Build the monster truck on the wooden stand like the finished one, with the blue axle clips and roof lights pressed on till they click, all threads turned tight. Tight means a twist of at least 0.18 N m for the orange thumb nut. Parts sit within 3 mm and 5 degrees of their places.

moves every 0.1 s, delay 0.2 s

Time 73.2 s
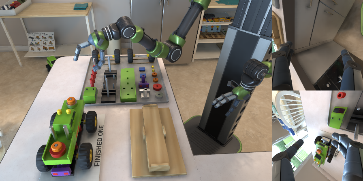C539 R444612442446578469579560511077t500452646i512546647m488546647e547628501 L605668426435572477568569524126t500575645i512426647m488426647e711627462

hold
hold
hold
R501498501 L501499501
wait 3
R506502507504503491500
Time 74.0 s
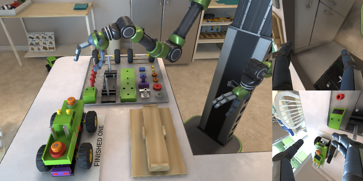C539 R444612442446578469580560512077t500452646i512546647m488546647e547628501 L605667426435572477568569524126t500575645i512426647m488426647e711627462

R512507515510506481500
R524514523515508469500
R533523527517509464500
R537535525516508465500
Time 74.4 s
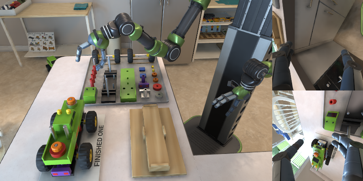C539 R447613445456587477587548512077t500452646i512546647m488546647e545626499 L605667426435572477568569524126t500575645i512426647m488426647e711627462

R534547520513507471500
R526557514509504480500
R519560510505502488500
R512553507503501494500
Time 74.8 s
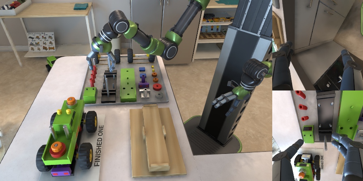C539 R459627454492600496599509508077t500452646i512546647m488546647e540621496 L605667426435572477568569524126t500575645i512426647m488426647e711627462

R508542505
R505525502500500499500
hold
hold
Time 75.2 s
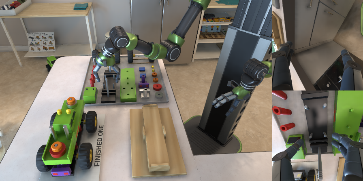C539 R463646456500600500600500507077t500452646i512546647m488546647e546627500 L605667426435572477568569524126t500575645i512426647m488426647e711627462

hold
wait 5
R500507500
R500515500500501500500
R501522501
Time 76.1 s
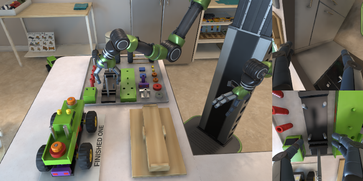C539 R464647456500600500600500507077t500452646i512546647m488546647e546627501 L605667426435572477568569524126t500575645i512426647m488426647e711627462

R501523501
R501521501
R501519500
R501514500
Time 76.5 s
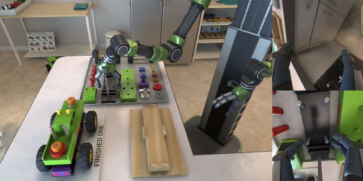C539 R463654456500600500600500506077t500452646i512546647m488546647e548628502 L605667426435572477568569524126t500575645i512426647m488426647e711627462

R501507500t500504500i500495500m500495500
Rm500495500
Rt500504500i500495500m500495500
Rt500504500i500495500m500501500
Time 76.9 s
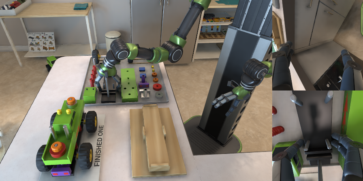C539 R463658456500600500600500506073t500454646i512544647m488544647e549629503 L605667426435572477568569524126t500575645i512426647m488426647e711627462

Rt500499500i500499500m500501500
Rt500511499i500492499m500491499
Rt500523496i500483498m500481498
Rt500533492i500475496m500475496
Rt500531492
Rt500532492i500473495m500473495
Rt500531492
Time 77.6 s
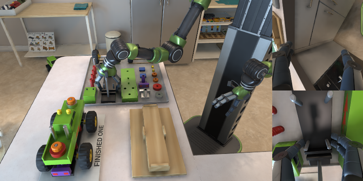C539 R463658456500600500600500506066t500458645i512541646m488541647e549629503 L605667426435572477568569524126t500575645i512426647m488426647e711627462

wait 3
R501485501
R503472499
R508460488
R517459475
